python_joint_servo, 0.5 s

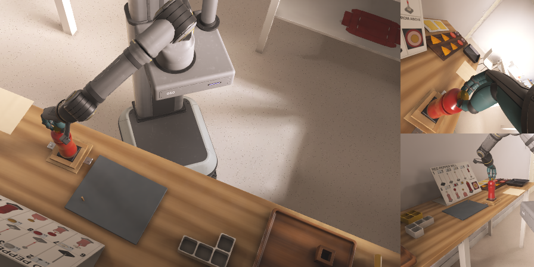R joints 9 36 -52 96 -11 52 85, 274 -409 174, 0 0 -100, -68 -73 0, 18, tips 12 24 104, 20 54 105, 5 55 105. Torso joints 574. Base. Camera 918 -269 1265, -42 21 -88, 29 95 8
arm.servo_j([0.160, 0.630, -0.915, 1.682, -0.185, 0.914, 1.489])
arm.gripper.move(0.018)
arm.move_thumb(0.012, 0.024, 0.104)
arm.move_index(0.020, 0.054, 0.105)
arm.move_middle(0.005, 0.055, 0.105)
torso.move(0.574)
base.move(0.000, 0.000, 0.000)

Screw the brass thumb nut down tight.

arm.servo_j([0.454, 1.010, -0.909, 1.060, 0.182, 1.689, 2.076])
arm.gripper.move(0.003)
arm.move_thumb(0.014, 0.034, 0.102)
arm.move_index(0.019, 0.048, 0.104)
arm.move_middle(0.005, 0.051, 0.103)
